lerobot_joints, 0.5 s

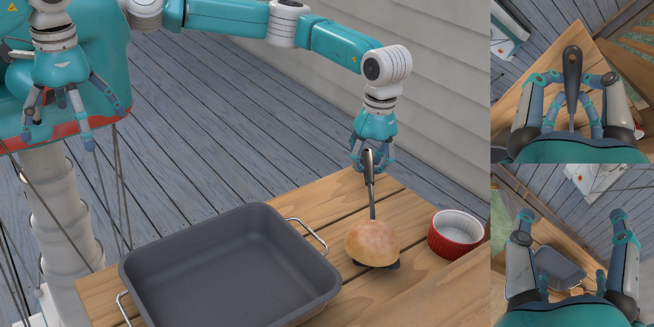R joints 98 20 -54 93 99 -109 6, 354 26 1127, 0 0 -100, 0 100 0, 126, tips 0 -73 123, 72 0 123, 0 72 123, -72 0 123. L joints 48 71 -38 68 -99 91 99, 501 549 935, 4 -3 -100, -8 100 -3, 31, tips 0 23 122, 23 0 122, 0 -22 122, -21 0 122. Torso joints 457. Camera 1043 -99 1520, -68 44 -59, 54 84 1
{"right_j1.pos": 98.1, "right_j2.pos": 19.6, "right_j3.pos": -53.8, "right_j4.pos": 93.3, "right_j5.pos": 98.8, "right_j6.pos": -108.5, "right_j7.pos": 6.1, "right_grip.pos": 100, "right_thumb_x.pos": 0.0, "right_thumb_y.pos": -72.5, "right_thumb_z.pos": 123.2, "right_index_x.pos": 72.4, "right_index_y.pos": 0.0, "right_index_z.pos": 123.3, "right_middle_x.pos": 0.0, "right_middle_y.pos": 72.4, "right_middle_z.pos": 123.3, "right_ring_x.pos": -72.4, "right_ring_y.pos": 0.0, "right_ring_z.pos": 123.3, "left_j1.pos": 48.3, "left_j2.pos": 70.9, "left_j3.pos": -38.1, "left_j4.pos": 68.2, "left_j5.pos": -98.9, "left_j6.pos": 91.0, "left_j7.pos": 98.7, "left_grip.pos": 25, "left_thumb_x.pos": 0.0, "left_thumb_y.pos": 22.7, "left_thumb_z.pos": 121.6, "left_index_x.pos": 22.6, "left_index_y.pos": 0.0, "left_index_z.pos": 122.0, "left_middle_x.pos": 0.0, "left_middle_y.pos": -22.0, "left_middle_z.pos": 122.0, "left_ring_x.pos": -21.0, "left_ring_y.pos": 0.0, "left_ring_z.pos": 121.9, "t1.pos": 457.0}

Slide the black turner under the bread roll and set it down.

{"right_j1.pos": 98.1, "right_j2.pos": 19.6, "right_j3.pos": -53.8, "right_j4.pos": 93.3, "right_j5.pos": 98.8, "right_j6.pos": -108.5, "right_j7.pos": 6.1, "right_grip.pos": 100, "right_thumb_x.pos": 0.0, "right_thumb_y.pos": -72.5, "right_thumb_z.pos": 123.2, "right_index_x.pos": 72.3, "right_index_y.pos": 0.0, "right_index_z.pos": 123.3, "right_middle_x.pos": 0.0, "right_middle_y.pos": 72.3, "right_middle_z.pos": 123.3, "right_ring_x.pos": -72.3, "right_ring_y.pos": 0.0, "right_ring_z.pos": 123.3, "left_j1.pos": 47.0, "left_j2.pos": 68.9, "left_j3.pos": -39.6, "left_j4.pos": 66.6, "left_j5.pos": -100.6, "left_j6.pos": 88.6, "left_j7.pos": 98.7, "left_grip.pos": 13, "left_thumb_x.pos": 0.0, "left_thumb_y.pos": 6.5, "left_thumb_z.pos": 113.8, "left_index_x.pos": -0.4, "left_index_y.pos": 4.0, "left_index_z.pos": 111.0, "left_middle_x.pos": 3.0, "left_middle_y.pos": -2.6, "left_middle_z.pos": 112.3, "left_ring_x.pos": -2.8, "left_ring_y.pos": 4.0, "left_ring_z.pos": 112.2, "t1.pos": 457.0}
